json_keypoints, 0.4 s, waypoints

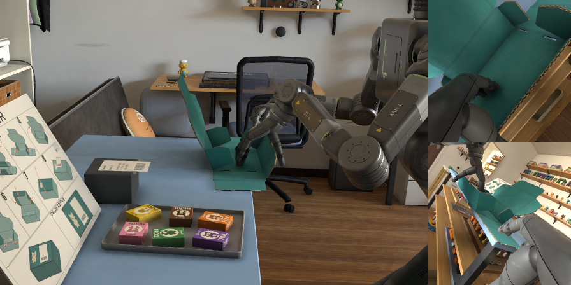R 393 -317 868, 28 54 -79, 38 70 61, 96, tips 15 -13 123, 23 102 126, 6 107 125, -10 40 66, -22 39 60. L 417 54 882, -8 3 -100, -95 29 9, 96, tips 16 12 123, 21 -105 124, 4 -106 125, -12 -107 122, -28 -103 103. Base. Camera 517 1486 1341, 2 -96 -27, -100 -3 3
{"right": {"points": [358.8, -381.3, 962.9, 371.0, -357.4, 832.4, 414.6, -276.2, 902.8], "thumb": [15.2, -12.5, 122.8], "index": [23.3, 101.8, 125.5], "middle": [6.1, 106.7, 124.9], "ring": [-9.9, 40.0, 66.2], "little": [-21.6, 39.2, 59.8]}, "left": {"points": [426.7, 50.4, 1001.5, 361.7, 70.2, 886.9, 472.4, 36.9, 877.0], "thumb": [15.6, 11.8, 122.8], "index": [21.0, -105.4, 124.3], "middle": [4.0, -106.5, 125.0], "ring": [-12.4, -106.9, 121.7], "little": [-27.9, -103.2, 102.9]}, "base": [0.0, 0.0, 0.000]}

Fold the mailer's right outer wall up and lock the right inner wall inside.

{"right": {"points": [353.3, -379.8, 923.2, 372.5, -346.7, 795.5, 416.1, -273.1, 873.8], "thumb": [15.3, -12.8, 123.3], "index": [23.6, 106.0, 124.5], "middle": [6.1, 106.7, 124.8], "ring": [-9.9, 40.1, 66.2], "little": [-21.4, 39.2, 59.9]}, "left": {"points": [432.7, 49.4, 988.6, 369.9, 68.1, 876.8, 462.5, 40.4, 862.8], "thumb": [15.4, -5.3, 124.0], "index": [21.0, -94.4, 125.3], "middle": [4.0, -94.6, 125.0], "ring": [-12.4, -94.9, 121.7], "little": [-27.9, -94.0, 108.1]}, "base": [0.0, -0.1, 0.000]}
